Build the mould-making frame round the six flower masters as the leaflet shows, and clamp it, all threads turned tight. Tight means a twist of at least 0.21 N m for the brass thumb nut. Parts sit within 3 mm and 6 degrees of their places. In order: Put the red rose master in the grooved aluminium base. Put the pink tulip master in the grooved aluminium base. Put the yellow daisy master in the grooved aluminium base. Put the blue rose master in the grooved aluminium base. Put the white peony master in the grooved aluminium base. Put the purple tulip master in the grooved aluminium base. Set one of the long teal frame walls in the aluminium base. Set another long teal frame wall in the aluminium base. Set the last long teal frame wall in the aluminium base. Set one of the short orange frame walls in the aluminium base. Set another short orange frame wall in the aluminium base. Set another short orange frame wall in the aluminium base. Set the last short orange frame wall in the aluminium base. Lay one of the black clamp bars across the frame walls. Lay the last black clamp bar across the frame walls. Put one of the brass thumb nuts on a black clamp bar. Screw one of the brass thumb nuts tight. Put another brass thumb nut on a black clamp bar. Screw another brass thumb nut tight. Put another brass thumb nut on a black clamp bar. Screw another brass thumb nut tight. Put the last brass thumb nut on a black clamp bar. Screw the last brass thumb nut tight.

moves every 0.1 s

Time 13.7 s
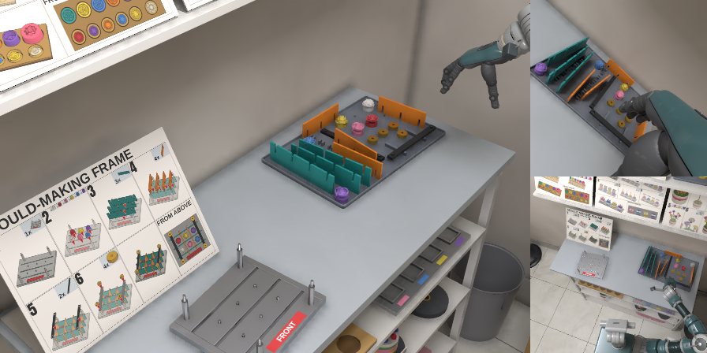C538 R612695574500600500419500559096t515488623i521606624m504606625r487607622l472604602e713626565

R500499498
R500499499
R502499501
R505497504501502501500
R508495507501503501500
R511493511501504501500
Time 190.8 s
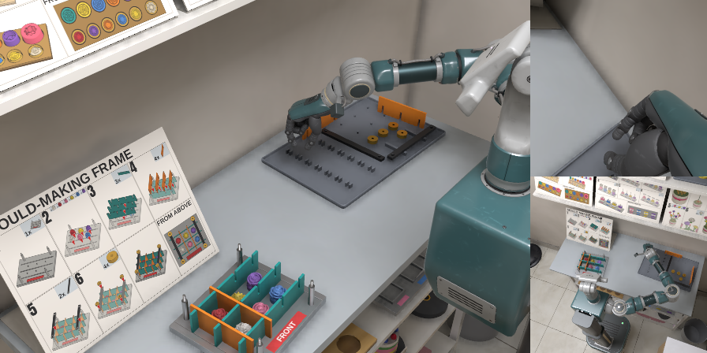C538 R521731583493600503406493533007t514531625i516562625m506543574r490540566l478539560e630677573

R516500561500518499500
R516500561500518499500
R516500561501519500500e496499501
R515501556501520500500e494499501
R513502549500523500500e490499501
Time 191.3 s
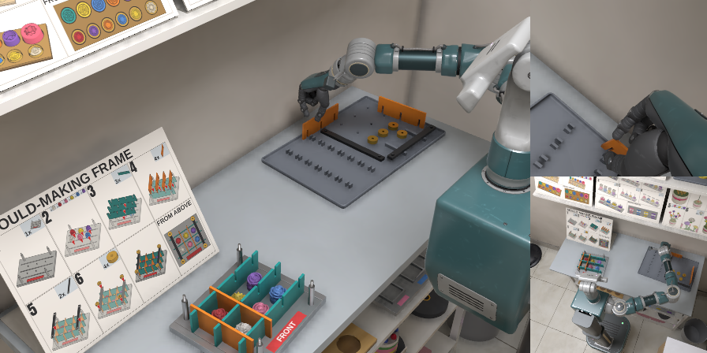C538 R530731616495600504422494563007t514531625i516562625m506543574r490540566l478539560e630677573

R511507543500519500500e488503501
R511511541501510500500
R509516532
R506519519
R502516506
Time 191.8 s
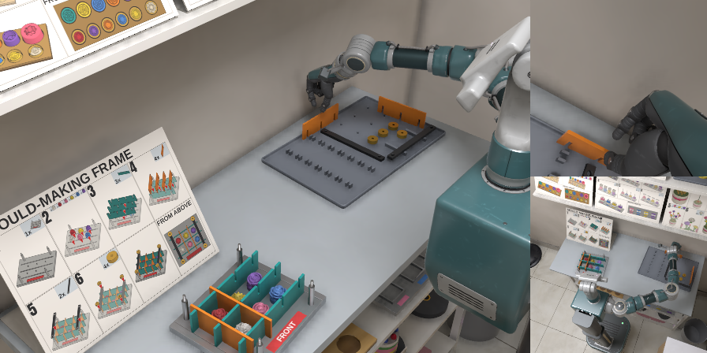C538 R535738634496600504434494575007t514531625i516562625m506543574r490540566l478539560e625681574

hold
hold
R500499498
hold
R500504498
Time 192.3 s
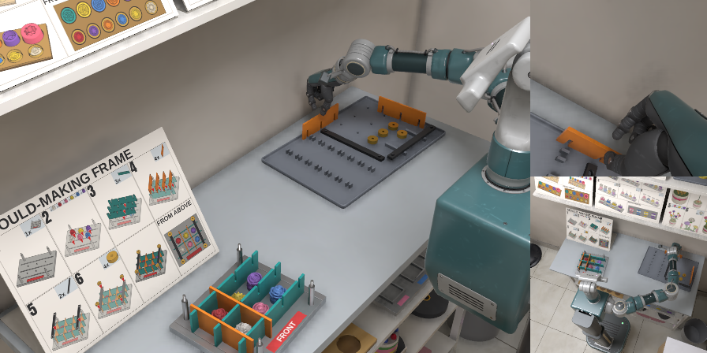C538 R535740635496600505434494575007t514531625i516562625m506543574r490540566l478539560e624681574

R499511497500501500500
R499516497
R499516498
R500511498
hold
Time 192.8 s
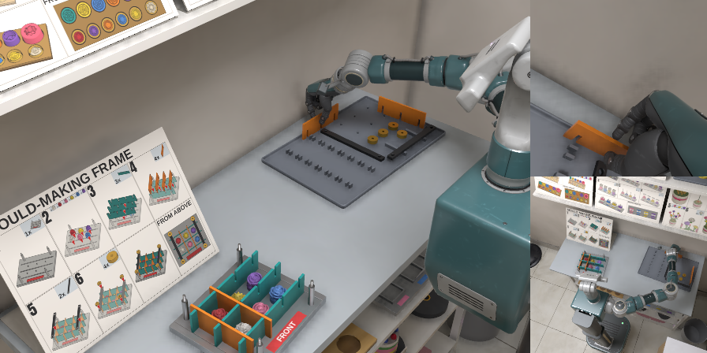C538 R534747635496600504435494576007t514531625i516562625m506543574r490540566l478539560e623684574

R500500498
hold
Rt500506500i500496500
hold
Rt500506500i500495500
Rt501506500i501495500
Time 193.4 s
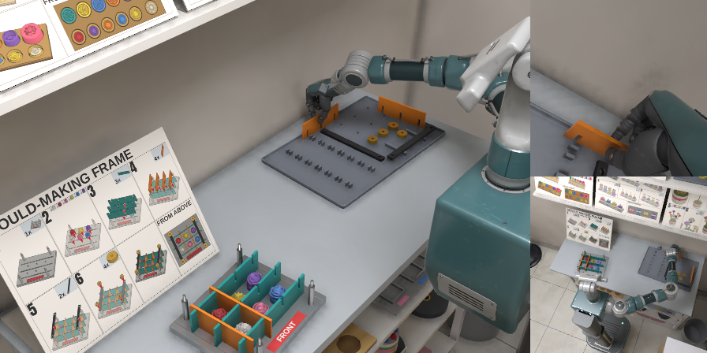C538 R534747635496600505435494576000t515536625i516558625m506543574r490540566l478539560e623684574

Rt500506500i500495500
Rt500505500i500495500
Rt501505498i501496498
Rt501508497i501492497m501500497r500500498l501501498
R501497498r500500497
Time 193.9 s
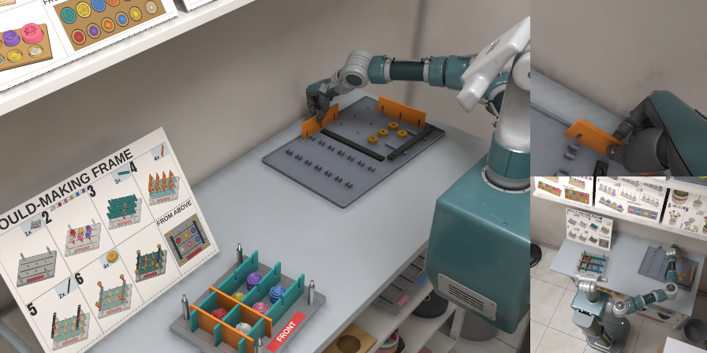C538 R534747635496600504435494576000t515540625i516556626m506543573r490540565l479539559e623684574

R500493498t501509497i502492497m500500497l501500497
R500488499m500500497r500500497l500500498
R500485499i501492497m500500497r500500497l500500498
R501486499
R500491498m500500497r500500497l500501498
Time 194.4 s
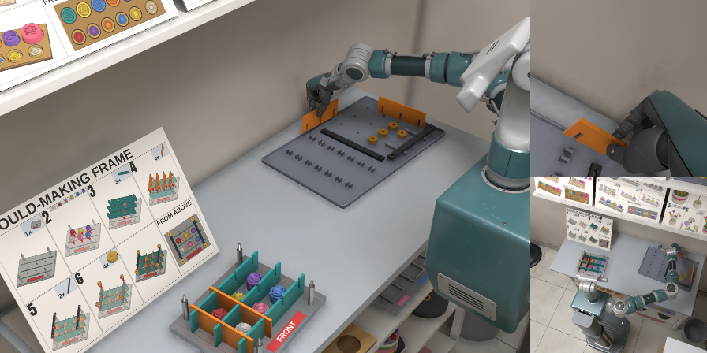C538 R534742635496600505435494575000t515540625i516556625m506543569r491540561l479539555e624683574

hold
R500499498
Rm500501498r499501499l500501498
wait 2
R500499497m500500499r500502499
hold
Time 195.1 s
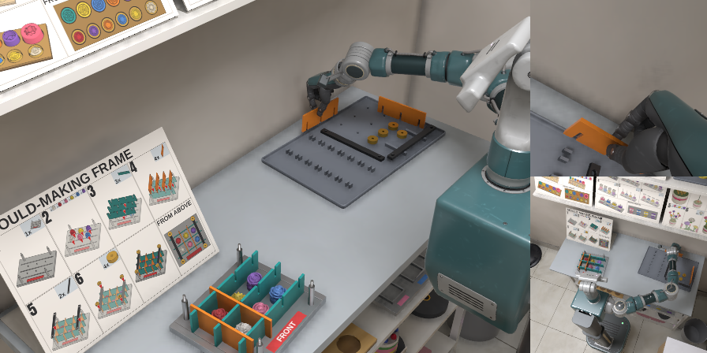C538 R534742634496600504435494575000t515540625i516556625m507545565r490542558l478541552e624683574

hold
hold
R500489499e498493501
R500479498
R499471493
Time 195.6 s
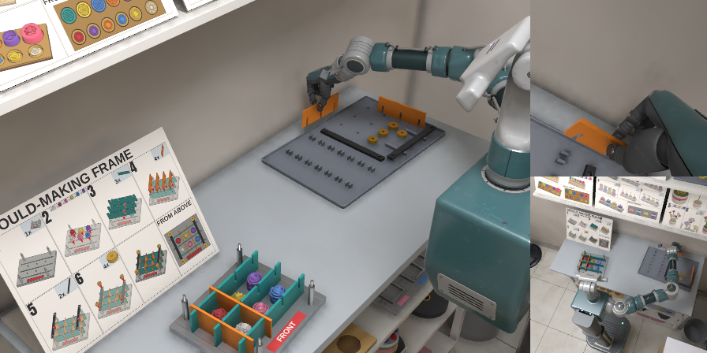C538 R534737634496600505435494575000t515540625i516556625m507545564r490543557l478541552e624680574

R498471487
R495475475
R491480462500498500500
R490487455501488500500
R490490454501478500500
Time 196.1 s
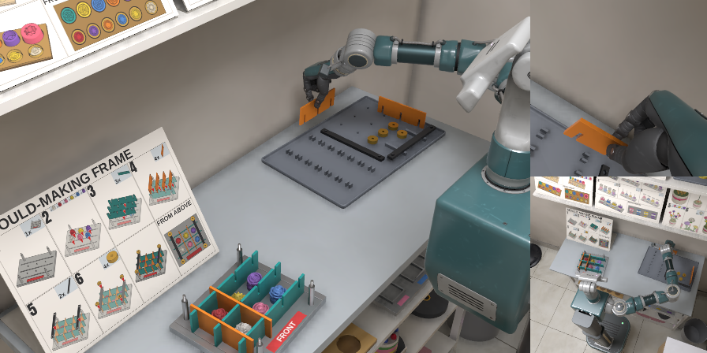C538 R530727618495600505427493568000t515540625i516556625m507545564r490543557l478541552e629676573

R489494448501475500500e512497498
R487495440500478500500
R486495435500479500500
R486495435500480500500
R486495436500480500500
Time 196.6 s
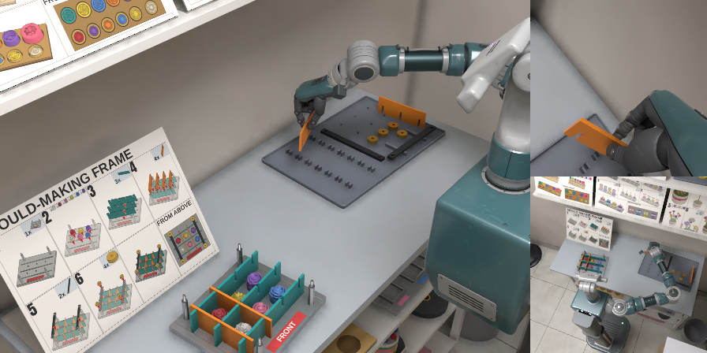C538 R524724588493600505407492535000t515540625i516556625m507545564r490543557l478541552e632676573

R486495436500480500500e492497501
R486495436501480500500e488494501
R486495435501481500500
R486495435500481500500
R486494436500480500500
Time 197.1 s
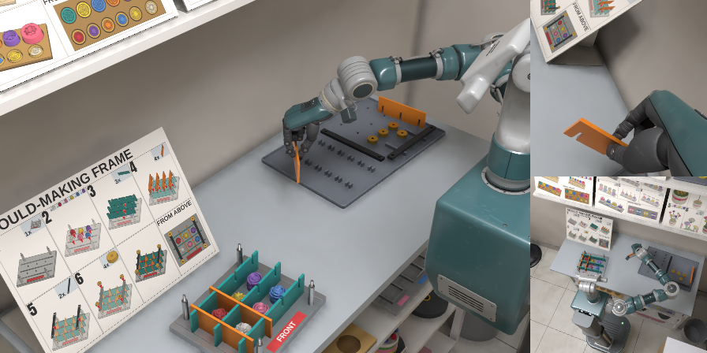C538 R516722555492600503400492501000t515540625i516556625m507545564r490543557l478541552e625674573

R486495436500480500500
R486495436501480500500e470495500
R486495436501481501500e467492498
R486494436500481501500
R486495436500481500500
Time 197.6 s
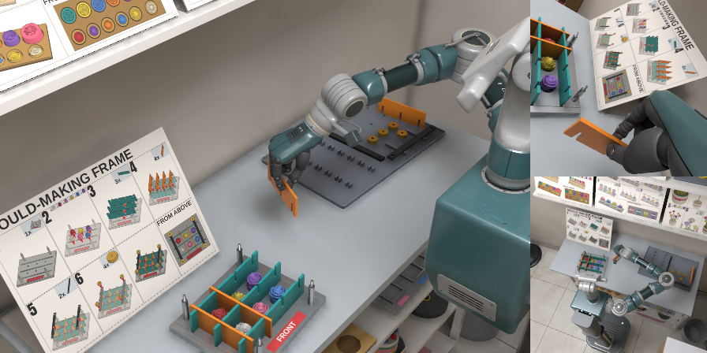C538 R509719523490600502406491467000t515540625i516556625m507545564r490543557l478541552e609671573

R486495436500480500500
R486495435501480500500
R486495437501480500500e454495485
R488496442501476501500e458499484
R489498449500474501500e461506483
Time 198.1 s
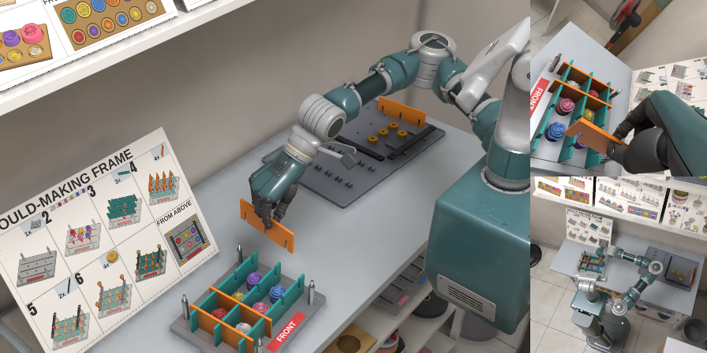C538 R502717492490599500426492433000t515540625i516556625m507545564r490543557l478541552e585669566

R490503453500482500500e465505483
R491508457500492500500
R494516467
R496522479
R498524490
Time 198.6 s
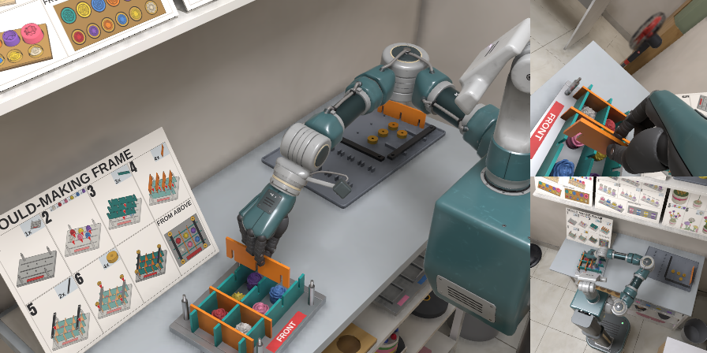C538 R498724476490600499434493425000t515540625i516556625m507545564r490543557l478541552e570672558

R500520496
R501512499
hold
hold
hold
R500503498500499501500
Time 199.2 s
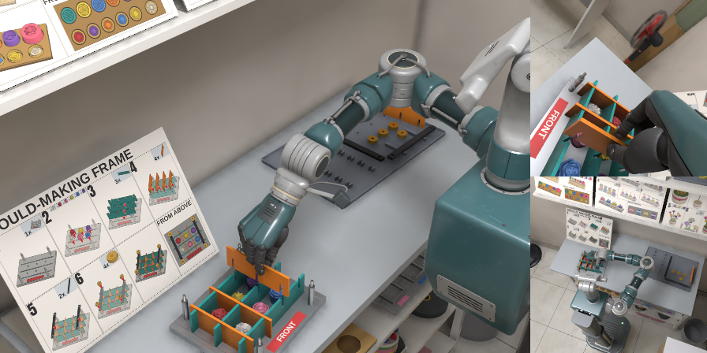C538 R498729476490599499434492425000t515540625i516556625m507545564r490543557l478541552e570675558

R500507498
R500509498500499500500
R500507498
R500507498
R500507498
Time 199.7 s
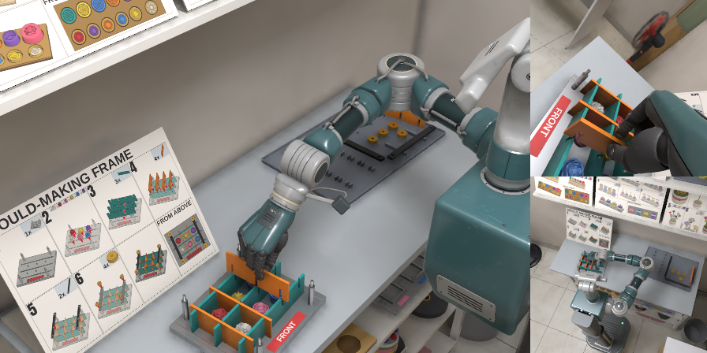C538 R498732475490599498435492424000t515540625i516556625m507545564r490543557l478541552e569678558

R501508498
R501509499
R501510499e498502498
R500509499e499503500
R500507498e498504499
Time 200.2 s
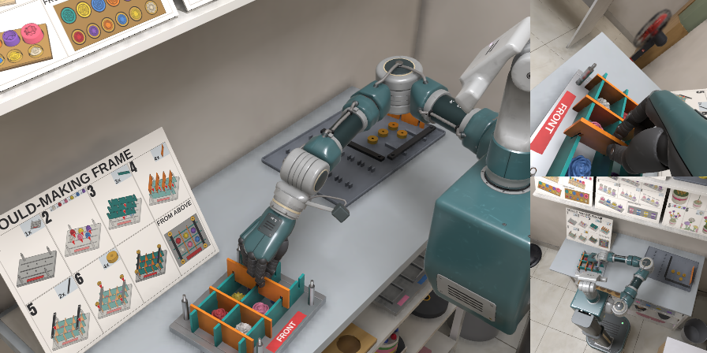C538 R498737475490599498435492424000t515540625i516556625m507545564r490543557l478541552e569680558

R500506498e498504499
R500507499
R500508499
R500511499
R500511498
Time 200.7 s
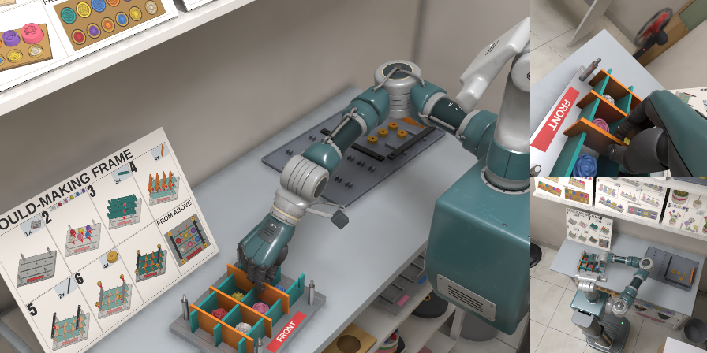C538 R498741475490599498435492424000t515540625i516556625m507545564r490543557l478541552e569682557

R501510498
R501508498
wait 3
Rt500506498i501494498
Rt500502499i500498499
Rt500499500i500501500
Rt500499500i500501500
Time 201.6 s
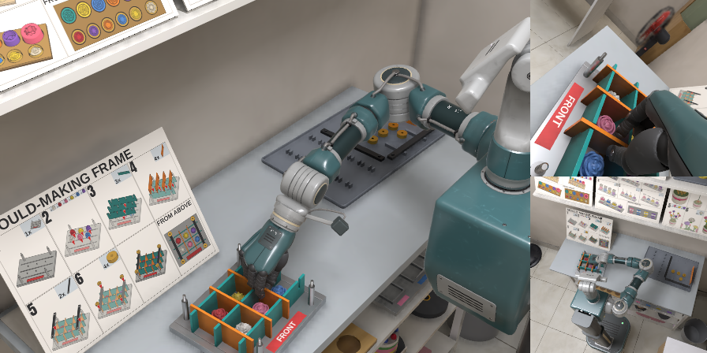C538 R498744475490599498435492424000t515539625i516557625m507545564r490543557l478541552e569684557

R500501499t500498500i500502500
Rt500498500i499503500
Rt500493500i499506500m500500502r500499501l500499501
Rt500494500i499504500m500499505r500498504l501498503
Ri500501500m500500504r500499504l501498503
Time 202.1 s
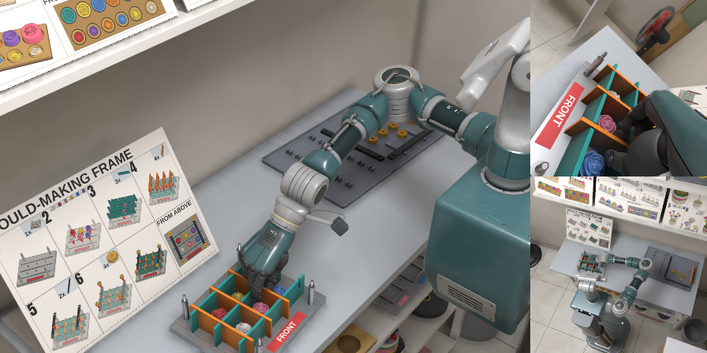C538 R498745475490599498435492424005t514532625i515562625m507544568r490541560l479540554e569684557

Rt501499500m500501504r500499503l500499505
Rm500501503r500500502l500500504
Rr500500502
Rm500500502r500500502l500500502
Rr500500502
R500500498m500500502r500500502
hold
Rm499499501r500499501l501500500
